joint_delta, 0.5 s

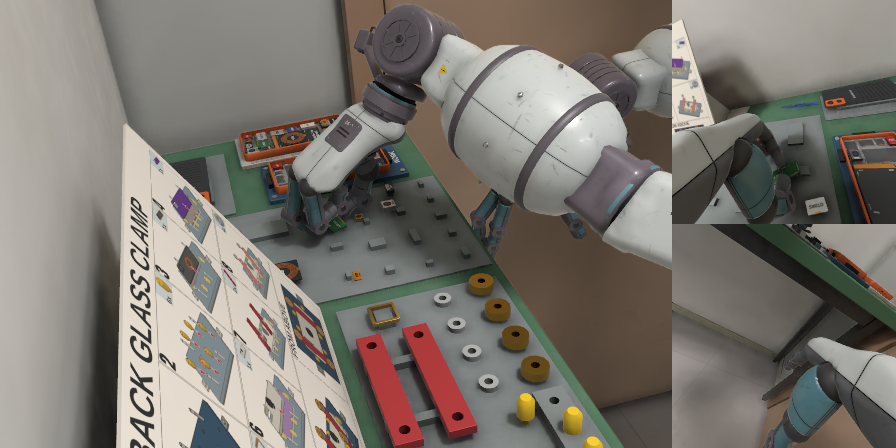R joints -16 13 -15 121 -6 -62 20, 351 -147 676, -9 -2 -100, 99 3 -9, 119, tips 21 -14 152, 30 130 154, 6 130 154. L joints 36 20 -45 107 0 -94 83, 647 40 860, 8 -19 -98, -82 -57 5, 6, tips 24 -38 133, 27 -74 136, 9 -54 84. Torso joints 553. Base. Camera 585 902 1407, 6 -84 -54, -99 1 -11

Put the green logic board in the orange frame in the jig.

R501500500501500500500500t500500500i500500500m500500500 L624430424439515418383494t500497499i500503499m500500500 B500500500
